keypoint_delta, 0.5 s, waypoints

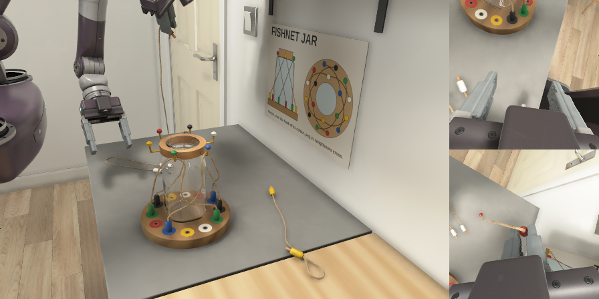R -143 103 978, 5 77 64, 45 -59 67, 12. L -282 374 835, 33 74 -59, -85 -5 -53, 76. Base. Camera 487, 0 42 91, 100 0 0

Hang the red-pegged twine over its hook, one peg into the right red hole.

R509443404468489508468512488 L507516505500496496502495493 B500500500
